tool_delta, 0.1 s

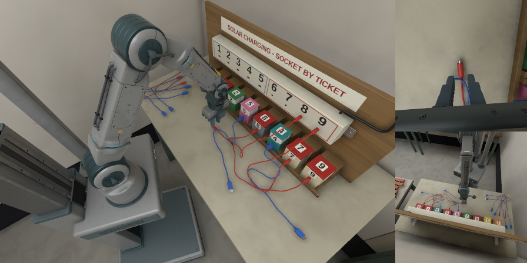R 4 728 588, -5 100 7, 79 0 61, 22. Base. Camera 784, -8 80 59, 99 10 0

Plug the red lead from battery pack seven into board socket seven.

R503500526500500499500 B500500500
